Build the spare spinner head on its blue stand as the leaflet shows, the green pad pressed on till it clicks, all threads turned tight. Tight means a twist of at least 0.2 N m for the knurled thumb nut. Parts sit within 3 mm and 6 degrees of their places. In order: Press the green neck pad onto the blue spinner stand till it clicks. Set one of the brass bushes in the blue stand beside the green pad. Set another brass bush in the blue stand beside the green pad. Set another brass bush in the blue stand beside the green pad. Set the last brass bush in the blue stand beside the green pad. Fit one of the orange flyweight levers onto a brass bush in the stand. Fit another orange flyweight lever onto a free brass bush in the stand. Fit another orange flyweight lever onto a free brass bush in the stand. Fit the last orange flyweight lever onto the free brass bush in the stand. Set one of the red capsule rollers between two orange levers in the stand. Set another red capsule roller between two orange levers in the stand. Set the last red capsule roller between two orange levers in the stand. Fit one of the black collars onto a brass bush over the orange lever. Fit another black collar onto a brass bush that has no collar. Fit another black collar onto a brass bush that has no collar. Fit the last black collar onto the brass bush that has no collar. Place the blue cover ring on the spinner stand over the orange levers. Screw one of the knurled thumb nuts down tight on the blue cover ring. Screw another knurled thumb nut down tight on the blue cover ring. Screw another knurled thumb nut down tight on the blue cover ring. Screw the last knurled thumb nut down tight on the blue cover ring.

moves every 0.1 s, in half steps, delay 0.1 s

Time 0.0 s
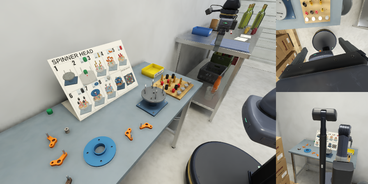C537 R597557418500600500546500589110e661478368

hold
B502502499
B506507497
B511515495
B517523492
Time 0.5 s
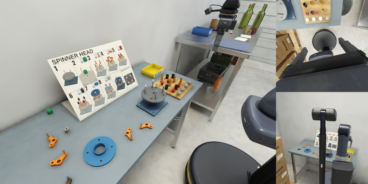C537 R594557418500600500547500588110e658478366

B522530489
R497500500 B527536486
B531541485
B535545483
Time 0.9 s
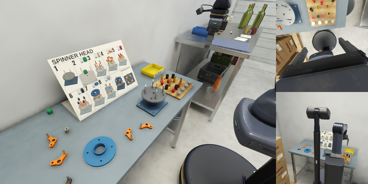C537 R580557413500600500550500586110e641478359

B538549481
B540551481
B541553480
R500500500 B542555480
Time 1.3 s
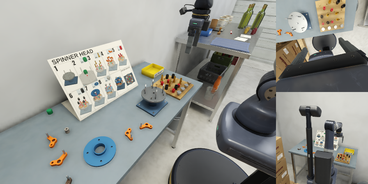C537 R557557407500600500555500583110e616478350

B543556479
B541554480
B540551480
B537548482
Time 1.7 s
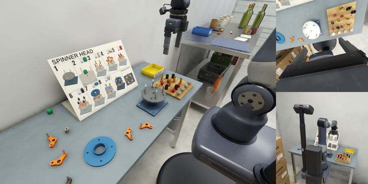C537 R533557402500600500560500580110e588478342

B533543484
B530540485
B526534487
B521528490
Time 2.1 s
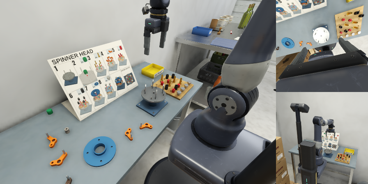C537 R516558400501600500564500577110e568478337

B516520492
B510513495
hold
hold
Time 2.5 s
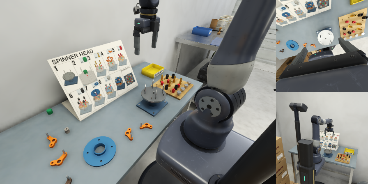C537 R509558399501600500565500576110e560478335

hold
hold
hold
R486504486500500500460
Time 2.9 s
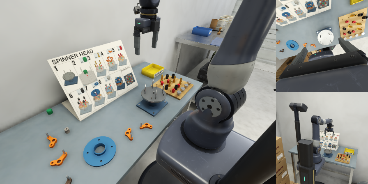C537 R510557399500600500565500576110e561478335

R467508470501500502460
R449518454501502502460
R437528443503502503460
R432536437503500503460
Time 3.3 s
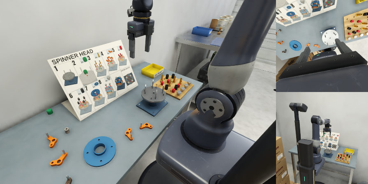C537 R499561390500600501566499575080e560478335

R429534437503500503460
R426536434501502504464
R428534436502502506500
R429534437
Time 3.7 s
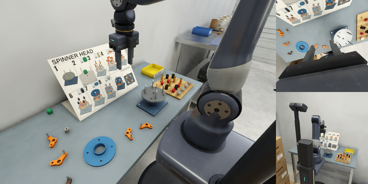C537 R483569376497600504566499575044e554478337

R429534437503500503500
R426536437504502505500
R429534437502502506500
R426536437
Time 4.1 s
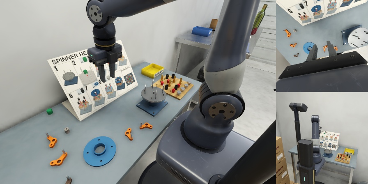C537 R467577362495600506567499574035e543480337

R426534440501500504500
R424536441502502506500
R424536441
R422538448503500503500
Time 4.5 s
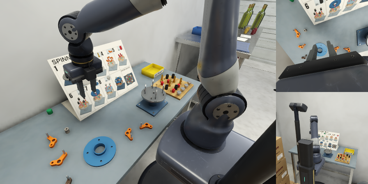C537 R450585349493599508568499573035e528485336

R419540456504500505500
R415544464
R414544476501502504500
R413544492502502506500
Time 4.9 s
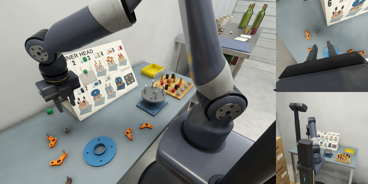C537 R432595341491599510568499573035e511495333

R413544508
R415544530503500503500
R423542549504502505500
R432538565
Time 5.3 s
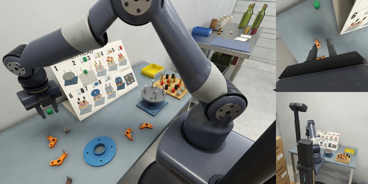C537 R413605346489599513569498572035e495509335

R438534576501500504500
R442534580
R443534579
R449530569
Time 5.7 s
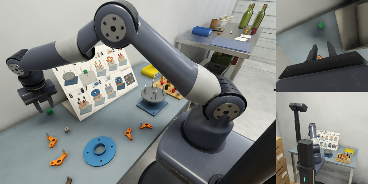C537 R400613363488598513569499572035e485524343

R456526560
R471524543
R482522525
R492512512
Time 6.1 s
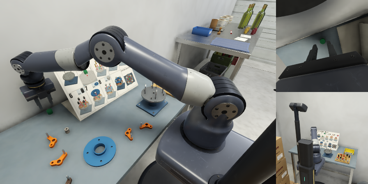C537 R392619373488598513569499572035e480538348

hold
hold
R503496500
hold
hold
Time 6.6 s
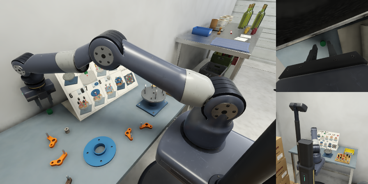C537 R392619373487598513569499572035e479539349

R503496500
R506496500
hold
R503496500
hold
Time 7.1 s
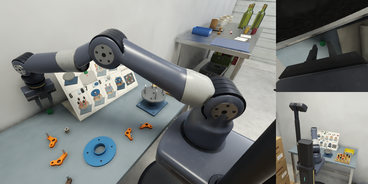C537 R392619373487598513569499572035e480538349

hold
R503500495
R505500491501500502500
R506498492
hold
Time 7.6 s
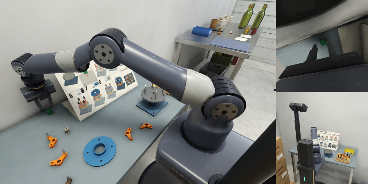C537 R393619372487598514569499572035e480537348

hold
R501502502
R503520500
R503538500
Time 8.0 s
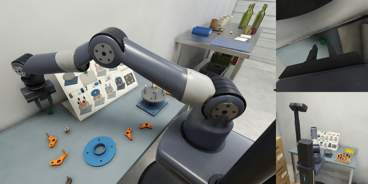C537 R393621372487598514569499572035e480537348

R503538500
R501528502
R501514502
R503504500
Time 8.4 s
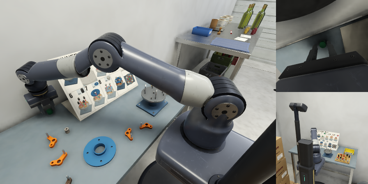C537 R393628372487598514569499572035e479541348

hold
R503496500500500500465
hold
R503498500
hold
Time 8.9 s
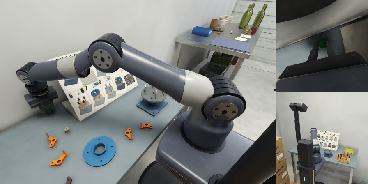C537 R393628372487598514569499572023e479541348

hold
hold
R503476497
R508450494
R517428480
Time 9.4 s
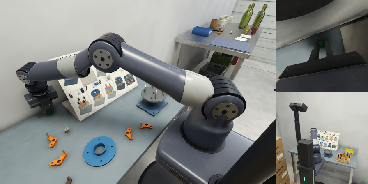C537 R393625372487598514569499572023e480538348

R529422466
R543430446
R554448431
R562466424
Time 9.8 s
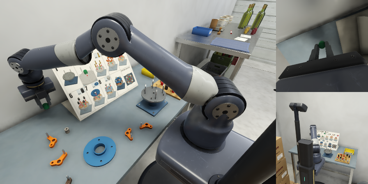C537 R400610363486598514569499572023e487520342

R566476421
R572482424
R578484432
R585484449
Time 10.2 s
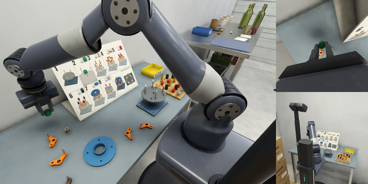C537 R414605346486598514569499572023e498506333

R595482467
R602480488
R605482506499498498500
R603484523
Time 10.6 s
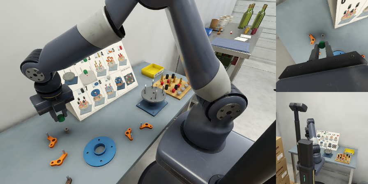C537 R434602340486598514569500572023e513493332

R598484533
R594484541
R594484546
R593486552502498499500
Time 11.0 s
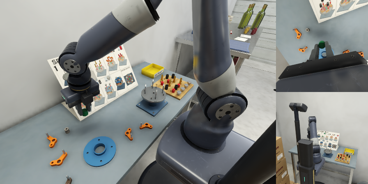C537 R455598347486598513568500573023e529484335

R592486556
R589486559
R587486560
R584486560
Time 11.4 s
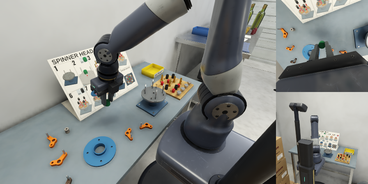C537 R475596359486598513568499574023e545480336

R587486560
R586488559502498499500
R587488560
R586486561
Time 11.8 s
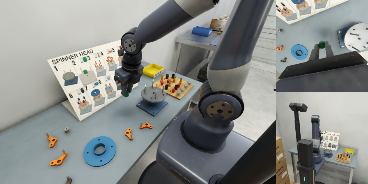C537 R494593371486598513567499574023e558478334

R586488561
R586496561
R583506558
R572524552500498497500
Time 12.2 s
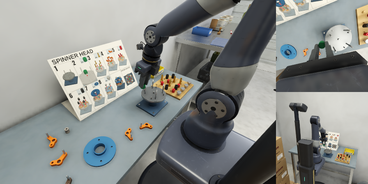C537 R512591384486598513567499574023e564478331

R555538540
R533544527
R513536512
R505522503500500500500
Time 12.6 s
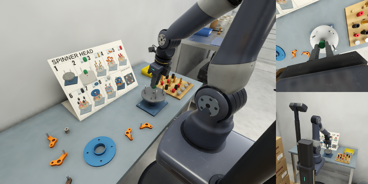C537 R523599391487598513566499575023e560478337

hold
R500500500
hold
hold
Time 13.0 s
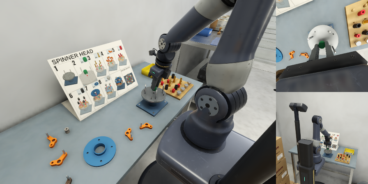C537 R523601391487598513566499575023e559478338

hold
R498500501
R498502501
hold
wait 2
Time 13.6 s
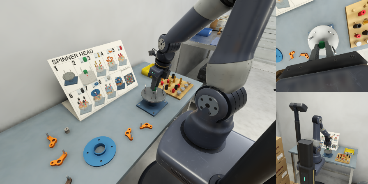C537 R523601391487598513566499575023e559478339

R501502502501500502500
R504504502
R504506502501500502500
R503508500
R503510500
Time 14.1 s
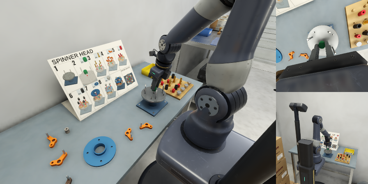C537 R523602391486598514566499575023e559478340

R501510502
R500508500
R502508499
R502508499
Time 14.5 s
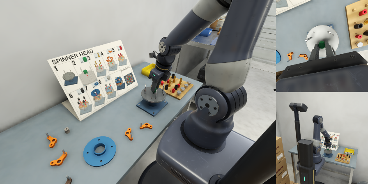C537 R523604391486598514566499575023e557478342

R501510502
R500508500
hold
hold
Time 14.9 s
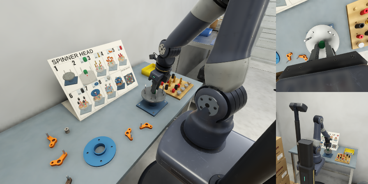C537 R523606391486598514566499575023e556479343

R500506500
R500514500
R500516500
R502516499
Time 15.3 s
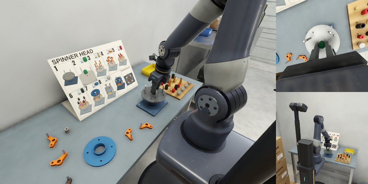C537 R523607392486598514566499575023e556479345

R502516499
hold
R502506499
R502500499
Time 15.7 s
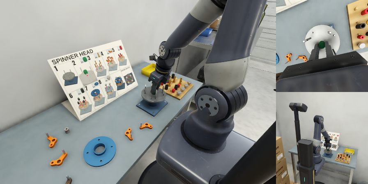C537 R523608392485598515566499575023e556479344

R502498499
hold
hold
R502498499500500500510
R502498499500500500508
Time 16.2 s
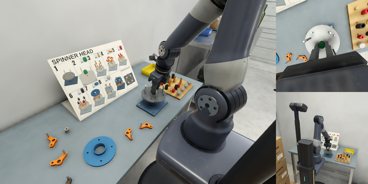C537 R523608391486598514566499575026e556479344

hold
hold
R500486500
R501464502
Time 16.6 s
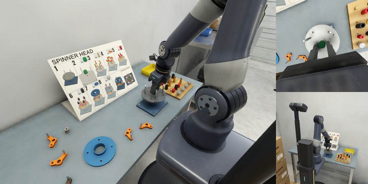C537 R523606391486598514566499575031e557479343

R511450517499500498500
R528448539496500495500
R543468561495498494489
R554498577494498492500
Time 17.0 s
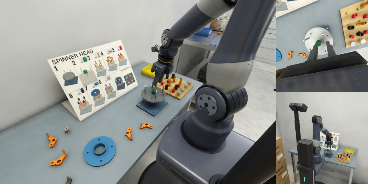C537 R529597399488599512566499575026e560478339

R558524582494498492500
R560536583494498492500
R560538580495500491500
R560540580494500490500
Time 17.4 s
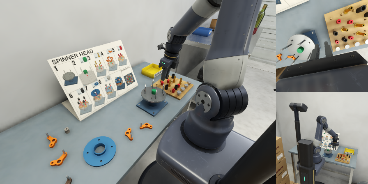C537 R541603416493600507565499576020e558481357

R556540576495498491500
R551536570495498494500
R542528556498498494500
R530522542499500496500
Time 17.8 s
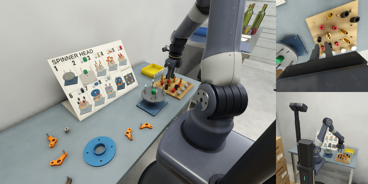C537 R552610431498600502564499577020e559488374

R518512524500500497500
R508504509
hold
R500500500500500500500
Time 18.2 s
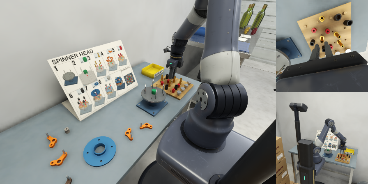C537 R555612434499600502564499577020e560490377

hold
hold
R497520500
R497542500
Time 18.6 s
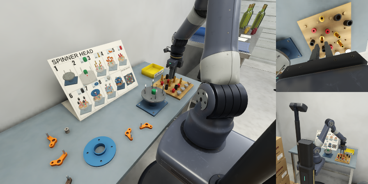C537 R554613434499600502564499577020e560491378

R497546500
R500532500
R500518500
hold
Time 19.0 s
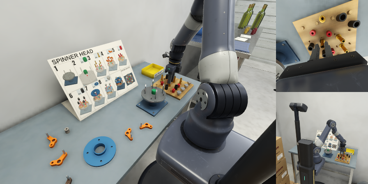C537 R554621434499600502564499577020e559494384

hold
R502498499500500500480
hold
R500500500
hold
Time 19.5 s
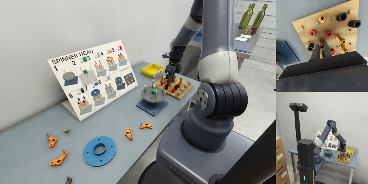C537 R554621434499600502564499577011e559494384

hold
hold
R499478498
R496452495
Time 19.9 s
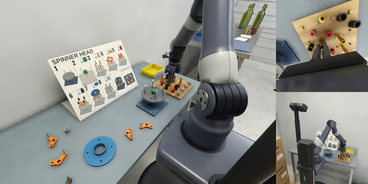C537 R554620435499600502564499577011e559493383

R485434482
R469426466
R453428451
R445436441
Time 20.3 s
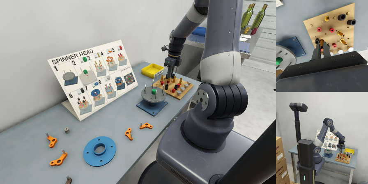C537 R548605428500600502564499577011e558486368

R440444438
R439448436
R436450433
R439454436
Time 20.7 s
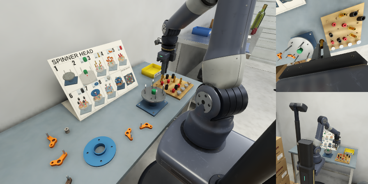C537 R535593415500600502564498577011e556480352

R441458440
R451470447
R463490463
R476508478
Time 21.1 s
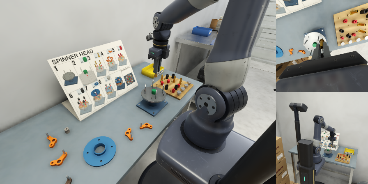C537 R524587404500600502564498577011e557479343

R488510489
hold
hold
hold
R503490500
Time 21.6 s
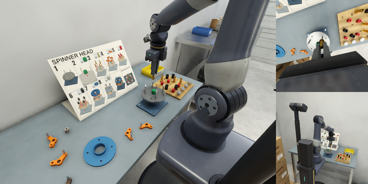C537 R522588402500600502564499577011e557479343

R503482497
R506484498504500505500
R507492496509500508500
hold
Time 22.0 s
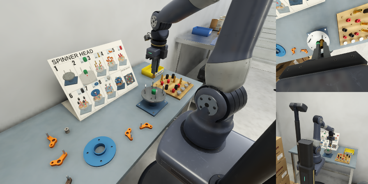C537 R523586402497600504564499577011e559478339

hold
R501500502
hold
hold
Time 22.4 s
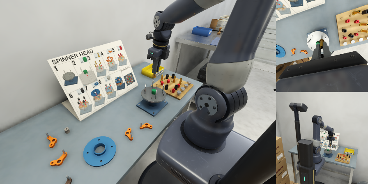C537 R523585402496600506564498577011e560478338

hold
R500502500
R500506497503500500500
R500508497504500499500
R499508498503500497500
R500510500503500497500
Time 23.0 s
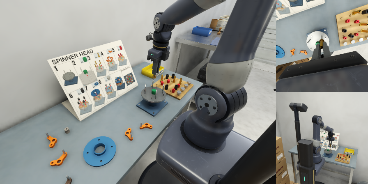C537 R523587401497600508564496577011e560478339

R500510500
R499510498
R499510498
R502510499
